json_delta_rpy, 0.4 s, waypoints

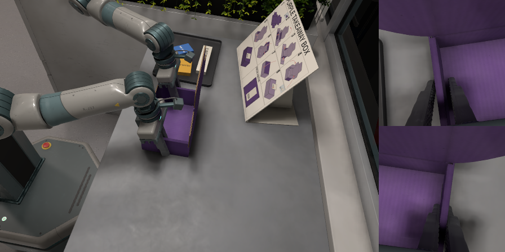R 620 -45 818, 25 -1 -97, -1 -100 0, 9. L 620 176 818, 26 0 -97, 0 -100 0, 26. Base. Camera 721 -516 1565, -4 61 -79, 99 16 7

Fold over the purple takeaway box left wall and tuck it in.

{"right": {"position": {"x": 0.4, "y": 1.0, "z": 0.0}, "rotation": {"roll": 0.2, "pitch": 0.0, "yaw": -0.1}, "grip": 0.21}, "left": {"position": {"x": -0.4, "y": -2.0, "z": -2.6}, "rotation": {"roll": -0.1, "pitch": 0.2, "yaw": -0.1}, "grip": 0.21}}
